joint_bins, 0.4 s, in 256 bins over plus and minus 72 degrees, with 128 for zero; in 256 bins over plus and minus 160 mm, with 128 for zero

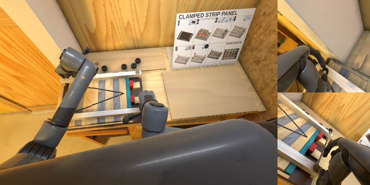R joints -4 40 -66 136 -25 -89 78, 322 -78 105, 0 1 -100, 99 -13 0, 19, tips 17 22 108, 26 71 109, 6 43 74, -13 40 66. L joints 15 18 -28 96 -14 -98 85, 561 239 100, 1 0 -100, -54 -84 0, 8, tips 17 -28 108, 25 -61 109, 6 -44 66, -13 -41 59. Torso joints 834. Base. Head -12 63. Camera 112 -13 679, 44 -9 -89, -21 -98 0

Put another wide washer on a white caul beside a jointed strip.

128 128 128 128 128 128 128 51 128 128 128 128 128 128 128 128 128 128 128 128 130 131 138 121 131 128 130 0 128 128 128 128 128 128 128 128 128 128 128 128 128 128 128 128 128 128
